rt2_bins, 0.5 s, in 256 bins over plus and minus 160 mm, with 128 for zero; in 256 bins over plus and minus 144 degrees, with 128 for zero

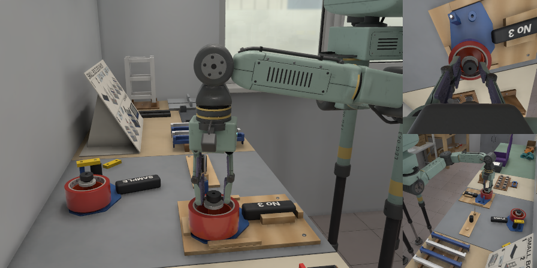R 648 324 92, 0 0 -100, -96 28 0, 39. Base. Camera 758 939 406, -13 -95 -30, -99 14 -1

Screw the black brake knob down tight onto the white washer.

0 128 128 128 128 128 182 172 128 128 128
